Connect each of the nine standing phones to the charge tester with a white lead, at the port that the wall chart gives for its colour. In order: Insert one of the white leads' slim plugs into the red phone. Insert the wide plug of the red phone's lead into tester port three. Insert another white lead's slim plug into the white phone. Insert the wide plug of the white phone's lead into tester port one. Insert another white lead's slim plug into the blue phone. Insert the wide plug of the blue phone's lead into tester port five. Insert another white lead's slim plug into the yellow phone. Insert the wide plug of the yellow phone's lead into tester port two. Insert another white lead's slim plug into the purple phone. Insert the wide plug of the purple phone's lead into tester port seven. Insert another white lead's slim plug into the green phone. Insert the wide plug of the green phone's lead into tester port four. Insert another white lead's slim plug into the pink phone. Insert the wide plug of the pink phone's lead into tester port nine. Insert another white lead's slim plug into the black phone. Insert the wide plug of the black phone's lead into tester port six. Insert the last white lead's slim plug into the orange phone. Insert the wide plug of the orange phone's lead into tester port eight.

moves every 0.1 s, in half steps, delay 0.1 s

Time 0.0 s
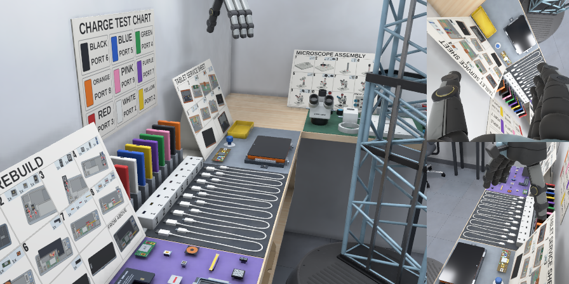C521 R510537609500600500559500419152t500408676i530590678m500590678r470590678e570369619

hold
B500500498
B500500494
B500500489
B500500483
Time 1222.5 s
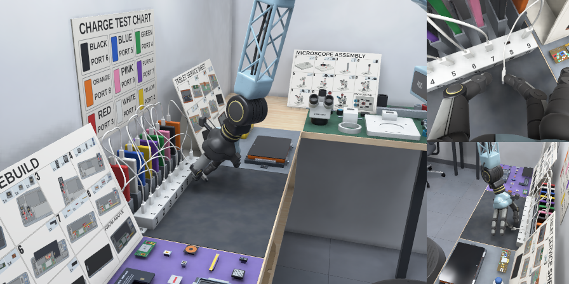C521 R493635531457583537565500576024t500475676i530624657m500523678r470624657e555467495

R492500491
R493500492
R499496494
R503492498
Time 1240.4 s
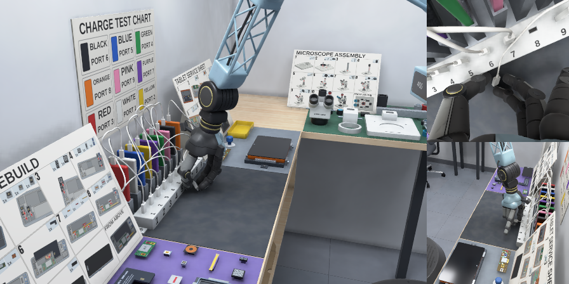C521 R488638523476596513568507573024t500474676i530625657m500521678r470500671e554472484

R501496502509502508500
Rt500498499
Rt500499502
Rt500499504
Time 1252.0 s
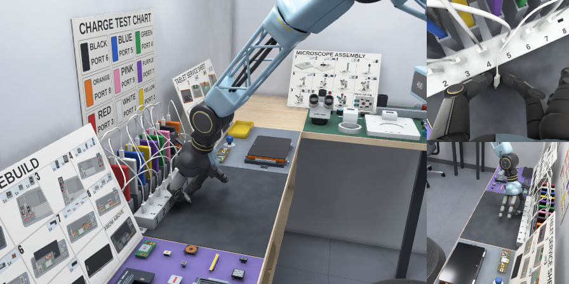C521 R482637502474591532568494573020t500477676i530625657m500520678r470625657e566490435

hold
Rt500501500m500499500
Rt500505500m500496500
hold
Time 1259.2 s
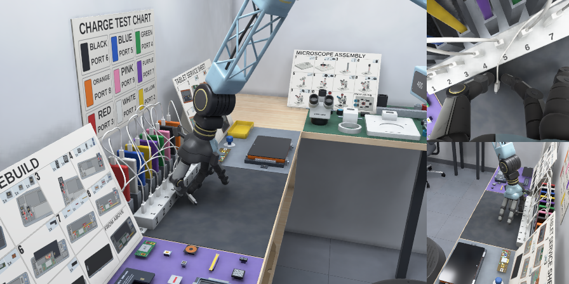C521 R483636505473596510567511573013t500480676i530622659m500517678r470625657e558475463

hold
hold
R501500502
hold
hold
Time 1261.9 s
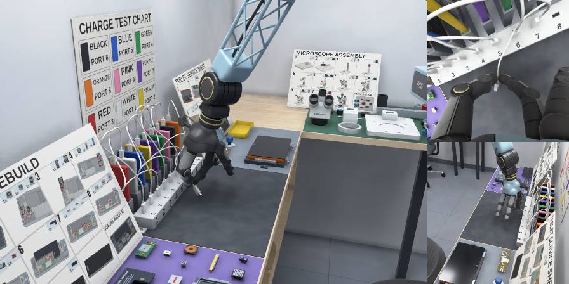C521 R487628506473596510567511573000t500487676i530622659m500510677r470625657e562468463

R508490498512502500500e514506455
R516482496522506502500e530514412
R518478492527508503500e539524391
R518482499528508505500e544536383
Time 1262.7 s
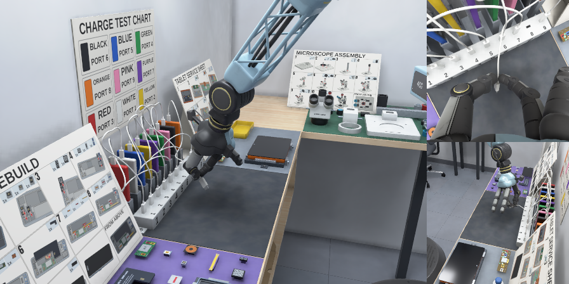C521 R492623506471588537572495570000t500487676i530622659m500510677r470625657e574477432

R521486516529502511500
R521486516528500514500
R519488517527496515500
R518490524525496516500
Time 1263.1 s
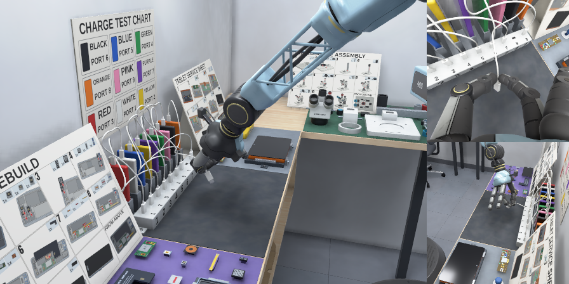C521 R496619509464577553573487567000t500487676i530622659m500510677r470625657e585490413

R517490527523494517500
R518492529523492517500
R516494532522488518500
R514496533520486519500
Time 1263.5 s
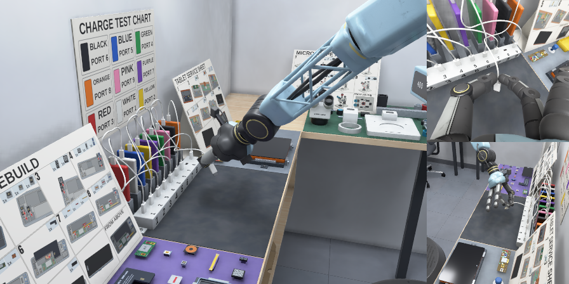C521 R500617515453562563571484568000t500487676i530622659m500510677r470625657e590498406

R512496537515486519500
R511498540514484517500
R505500541512480516500
R503504542508478518500
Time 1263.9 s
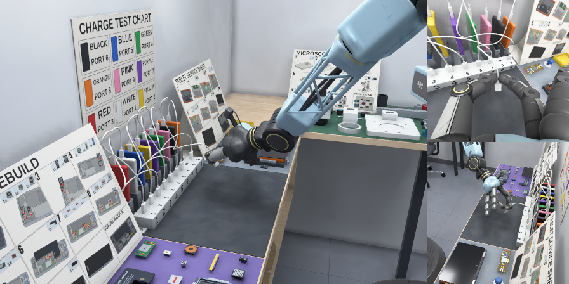C521 R502615522439547564566484574000t500487676i530622659m500510677r470625657e584497412

R499504542505476518500
R496506541502476515500
R494506542499474514500
R490508543498474513500
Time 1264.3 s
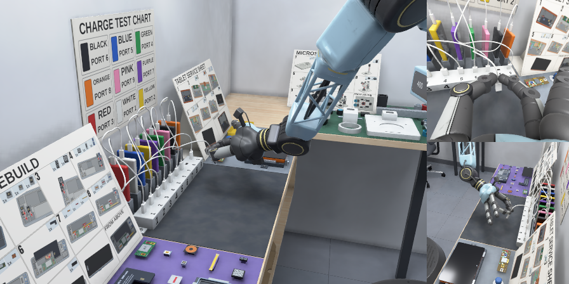C521 R501616531424536555554488583000t500487676i530622659m500510677r470625657e572502422

R485510543495474512500e445548561
R481510543494474510500e446550567
R477510541491472508500e447544573
R476510539490474506500e453542572
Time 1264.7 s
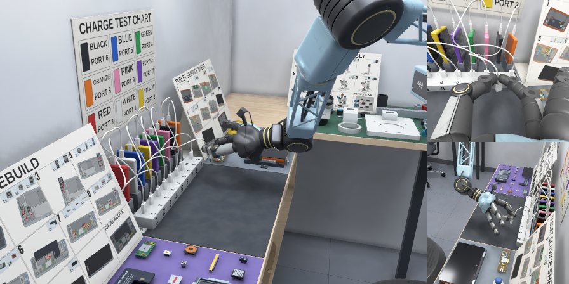C521 R498617539413530539539494592000t500487675i530622659m500510677r470625657e561511435

R484508525493484504500
hold
hold
hold
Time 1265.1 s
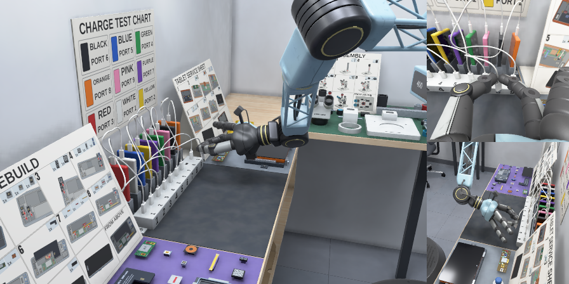C521 R494619544408529526527500596000t500487675i530622659m500510677r470625657e555516444

hold
hold
hold
Rm500496498
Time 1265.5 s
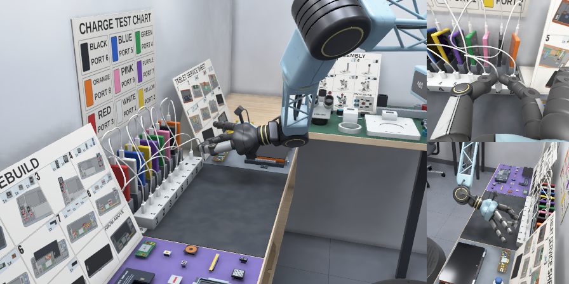C521 R494619544408529526527500596000t500487675i530622659m500510677r470625657e554516445

Rm500494496
hold
Rm500494497
hold
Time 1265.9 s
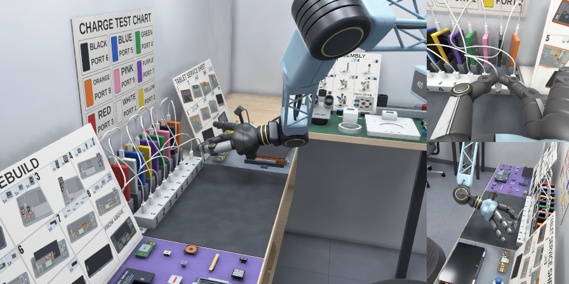C521 R494619544408529526527500596000t500488675i530622659m500509676r470625657e554516445

hold
hold
hold
hold
R499512489499500494500
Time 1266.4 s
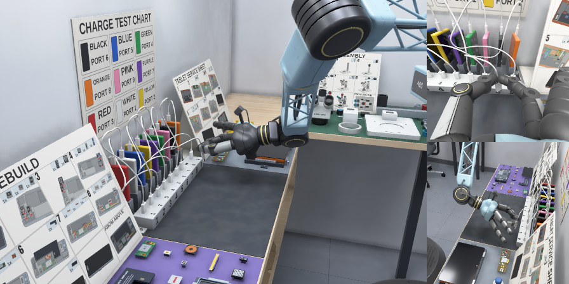C521 R494619544408529526527500596000t500487675i530622659m500509676r470625657e554516445

R496526481496500489500
R493530476495500487500
R494528478498500488500e507494489
R496526484498500492500
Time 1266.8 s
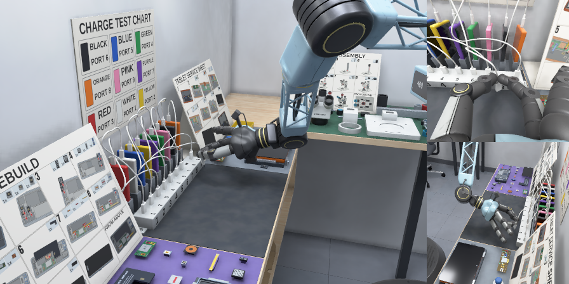C521 R494623541410536526527500596000t500487675i530622659m500509676r470625657e555514444

R497524490
R494524494
R495522496
R496512498
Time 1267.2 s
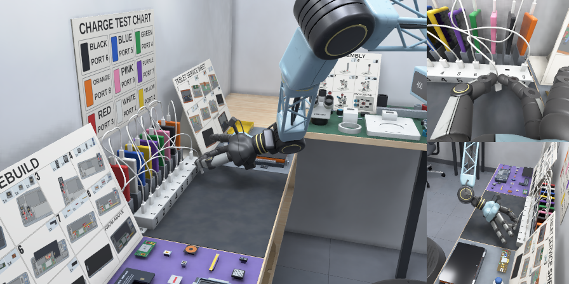C521 R493629538411539525527500596000t500487675i530622659m500509676r470625657e555516443

hold
hold
hold
hold
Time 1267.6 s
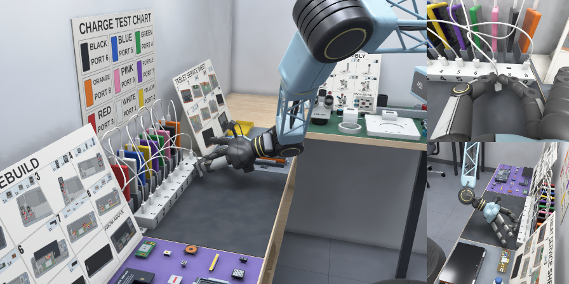C521 R492631538411539525527500596000t500487675i530622659m500509676r470625657e555517443

R496502484500492496500e503498494
R492502470498486492500e505496493
R495504475499488494500e502496496
R498506488
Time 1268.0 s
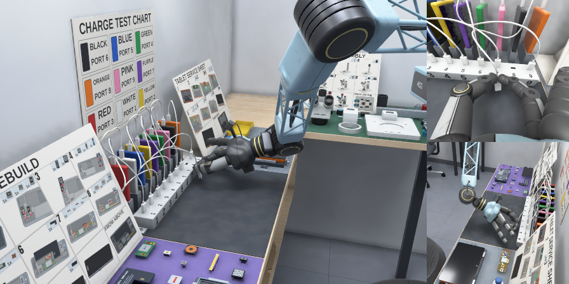C521 R491631534411542520522500597000t500487675i530622659m500509676r470625657e556517442

hold
hold
R502500499
hold
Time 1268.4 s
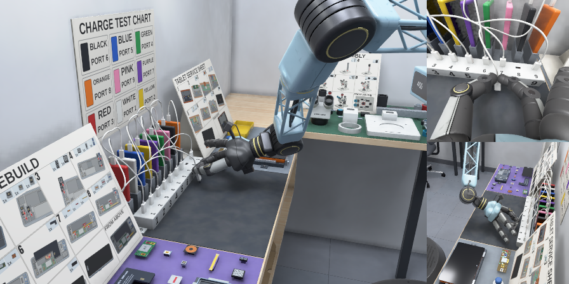C521 R491632533411543518520500598000t500487675i530622659m500509676r470625657e556517442

hold
hold
Rt500494501m500508503
Rt500489501m500513503
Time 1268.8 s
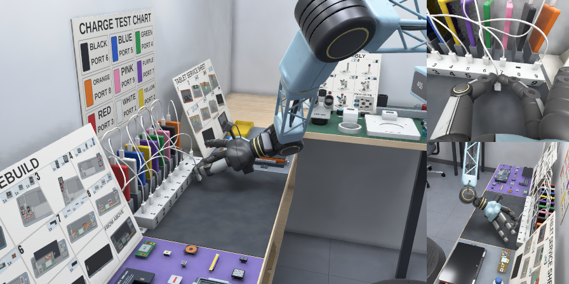C521 R491632533411543518520500598000t500487675i530622659m500509676r470625657e556517442

Rt500486500m500517502
Rt500492500m500509501
Rt500497500m500502500
hold
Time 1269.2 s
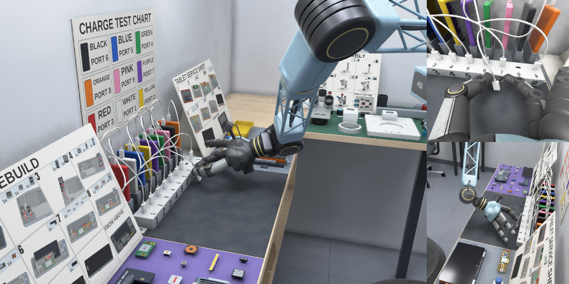C521 R491632533411543518520500598024t500476676i530622659m500523679r470625657e556517442

Rt500501500m500498499
hold
hold
hold
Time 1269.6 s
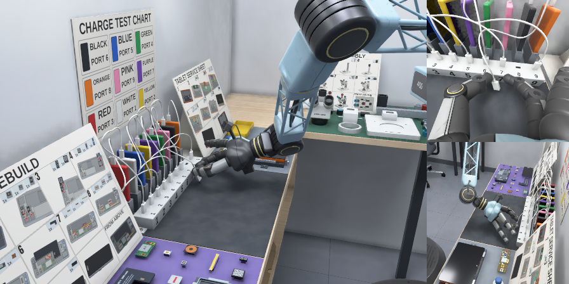C521 R491632533411543518520500598022t500476676i530622659m500521678r470625657e556517442

R500502500499502498500
R500506500499504494500
R502510499499506489500
R503512501498506488500
R501512502497506486500
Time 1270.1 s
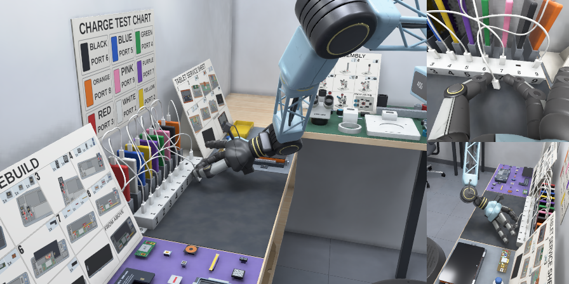C521 R491633532414546520523500597022t500476676i530622659m500521678r470625657e556515442

R501512502497506486500
R501508502497506490500
hold
hold
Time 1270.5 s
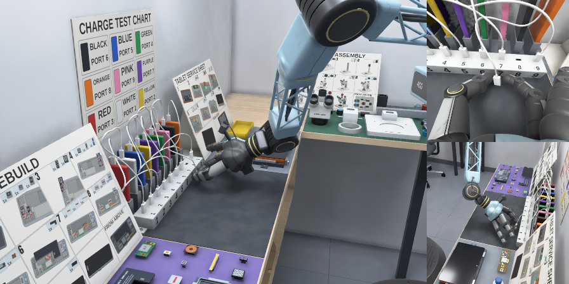C521 R492636533419554522527500596022t500476676i530622659m500521678r470625657e556510444

hold
hold
hold
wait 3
R499500498500512496500e510490485
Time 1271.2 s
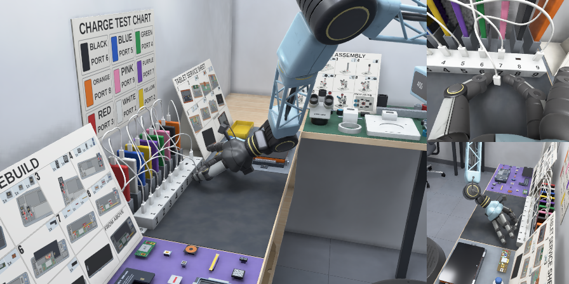C521 R492636533419554523527500596022t500476676i530622659m500521678r470625657e556509444

R496498498500522491500
R497496495500526491500
R498498497500526491500
R501500497499518494500
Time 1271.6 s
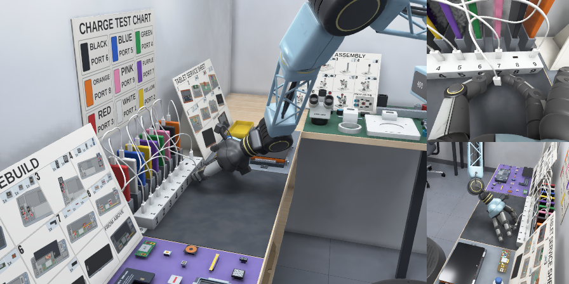C521 R491636533426559534541499591022t500476676i530622659m500521678r470625657e558505441

hold
R500500500
hold
hold
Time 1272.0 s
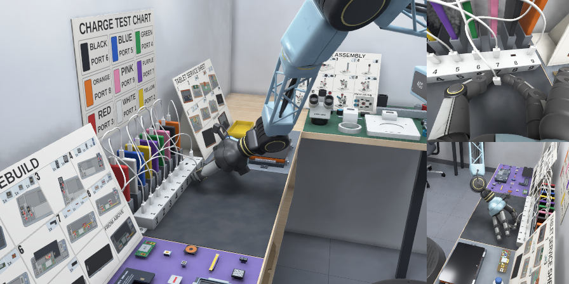C521 R491636532429560537546499589022t500476676i530622659m500521678r470625657e560502439

hold
hold
R501500497t500504500i500503498m500497500e503504494
R502500495t500505500m500496500e503504494
R502500496t500505500m500496500e503502494
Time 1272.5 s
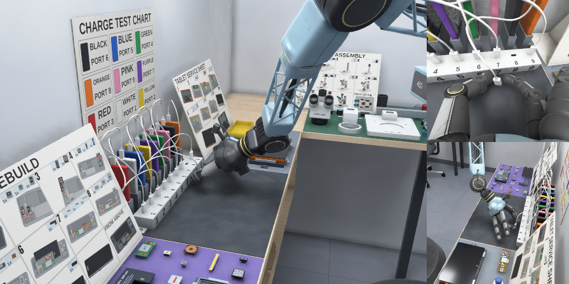C521 R491636532429560537546498589019t500478676i530623658m500520678r470625657e560503439

Rt500505500m500496500
Rt500503499m500495499
Rt500510495i500495504m500484493r500495504
Rt500517492i500493506m500473487r500493506
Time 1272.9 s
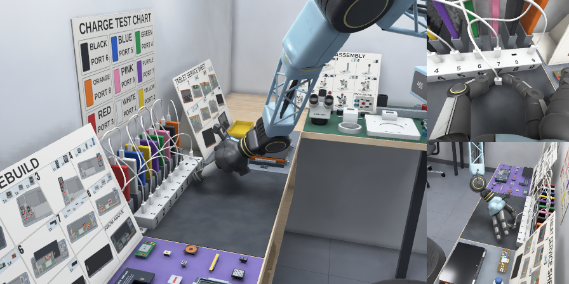C521 R492636532429560537546498589013t500481676i530624657m500518678r470625657e560503438

Rt500519491i500492506m500470485r500493506
R500498500t500519492i500492506m500470485r500492506
Rt500518492i500492506r500492506
Ri500492505r500492506
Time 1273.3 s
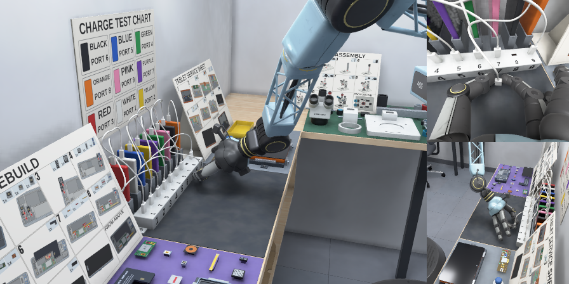C521 R492636532429560537546498589010t500483675i530615664m500516677r470616664e560503438

Ri500492505r500492505
R500494500i500492505r500492505
R502488499i500492505r500492505
R504478500i500492504r500492505
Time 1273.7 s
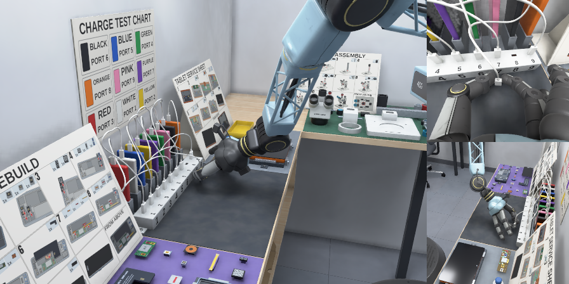C521 R492635532429560537546498589010t500483675i530606670m500516677r470606671e560502438

R507474501i500491504
R506482499i500493504
R502494499
hold
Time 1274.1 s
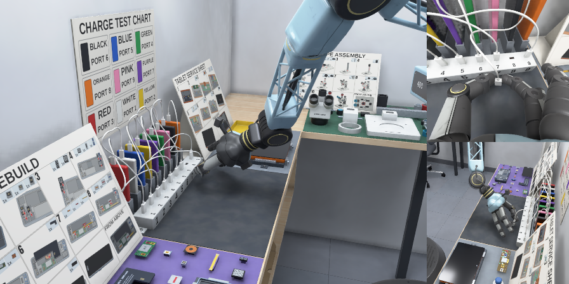C521 R493631531429560537546499589010t500483675i530596675m500516677r470599675e561498438

hold
hold
R500506500497500495500
R499514498493502488500e492478523
R499516498492504486500e490474531
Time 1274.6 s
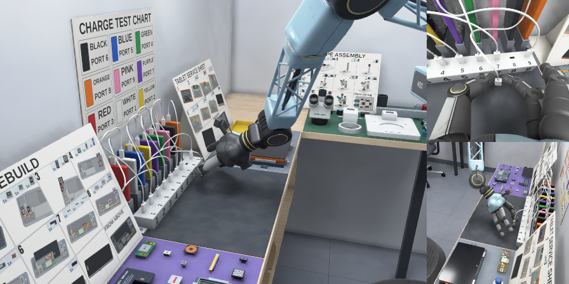C521 R493632531430561537546498589010t500483675i530595677m500516677r470599675e561497439

R500516496493502488500e489474534
R500512500495500491500e491484526
R498508501
R500504500
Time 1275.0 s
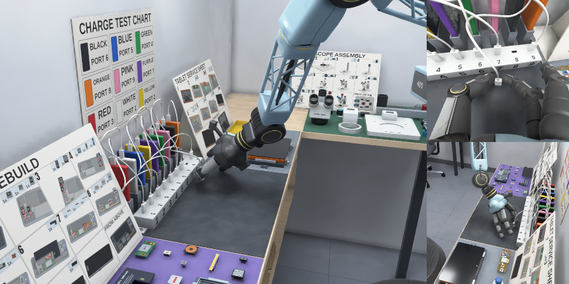C521 R493635531436569535547499588010t500483675i530595677m500516677r470599675e559493445

hold
hold
R500500500t500513495m500477490
Rt500505498m500492497
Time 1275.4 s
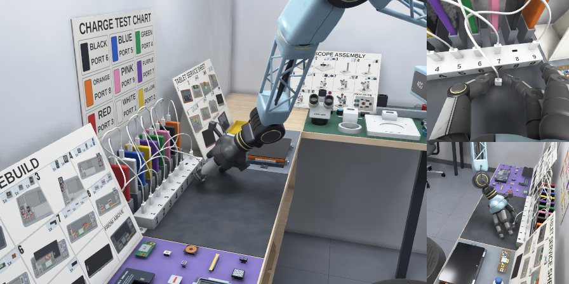C521 R493636531436569535547499588010t500483675i530595677m500516677r470599675e559493445

Rt500499500m500500501
Rm500501500
Rt500499500
Rt500499500m500500499
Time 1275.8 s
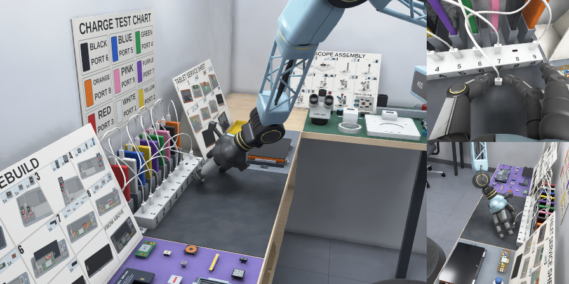C521 R493636531436569535547499588014t500482675i530595677m500519678r470599675e559493445

Rt500497500m500502499
Rt500496500m500503499
hold
Rt500498500i500502499m500501500r500502499
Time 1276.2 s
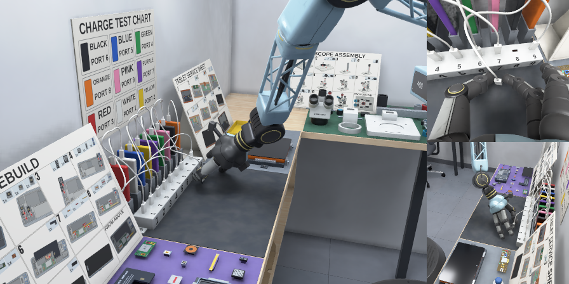C521 R493636531436569535547499588019t500479675i530595677m500521677r470599675e559493445

Rt500498500i500515491r500513492
Ri500521488m500501501r500515491
Rt500498501i500520487r500514491
Ri500516489r500511491
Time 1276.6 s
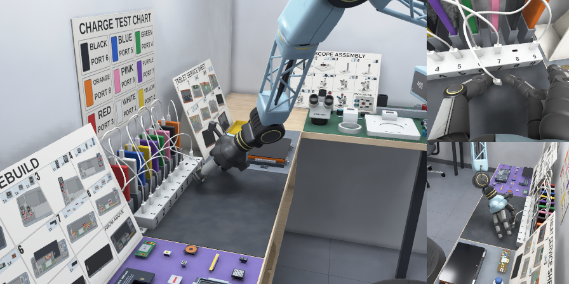C521 R493636531436569535547499588022t500477675i530611668m500522678r470612668e559493445

Ri500506494
Ri500504496r500505496
Ri500505496
Ri500504497
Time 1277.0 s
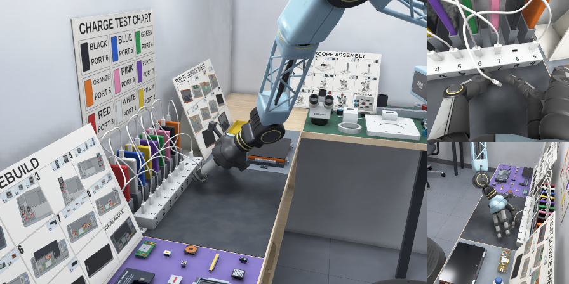C521 R493636531436569535547499588024t500475676i530616664m500522678r470617664e559493445

Rr500505496
Ri500505496r500505495
Ri500505496r500504496
Rr500504496
hold
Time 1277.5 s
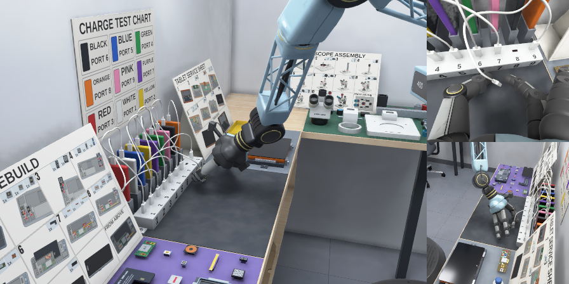C521 R493636531436569535547499588024t500475676i530622659m500522678r470621660e559493445

hold
Re495488516
Re491476533
Re488474544
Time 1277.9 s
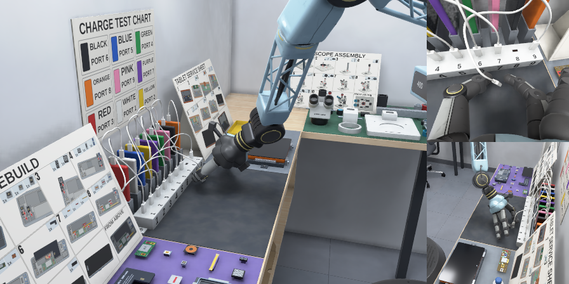C521 R493636531436569535547499588024t500475676i530625657m500522678r470621660e559492446

Re489472545
Re490472547
Re489472550
Re489476550
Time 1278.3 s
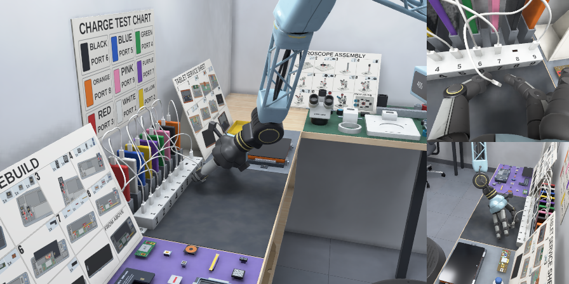C521 R493636531436569535547499588024t500475676i530625657m500522678r470621660e556487455

R500500500e490476552
Re491476553
Re492478555
R500500500e494478554
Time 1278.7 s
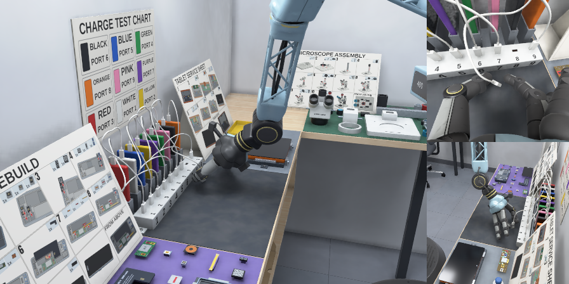C521 R493636531436569535547499588024t500475676i530625657m500522678r470621660e554482466

R502500499503504501500e497492523
R501500497509510504500
R501500493515514506500
R502502492516516505500
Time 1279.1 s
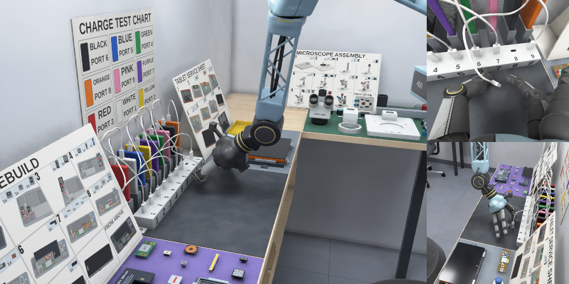C521 R493636531437567539550497586024t500475676i530625657m500522678r470621660e554481469

R502500495517516506500
R502500495517516506500
R501500493517518506500
R502500495517518506500
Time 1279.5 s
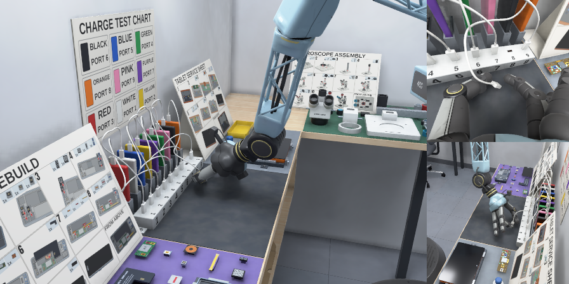C521 R493636530440559553560489580024t500475676i530625657m500522678r470621660e557490450

R502500495519516505500
R502500495520516507500
R501500493518518508500
R501502493517518506500
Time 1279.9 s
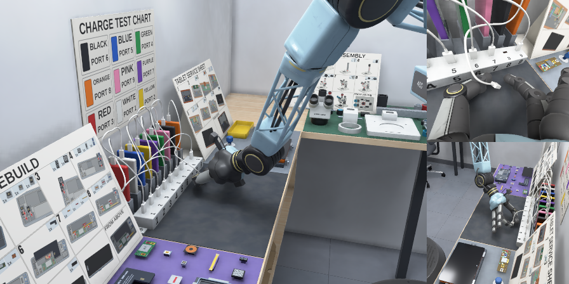C521 R494636529445550567569483570024t500475676i530625657m500522678r470621660e564503432

R500502496517516506500
R500502496517516506500
R501500497514512504500e500528496
R501500497506506503500
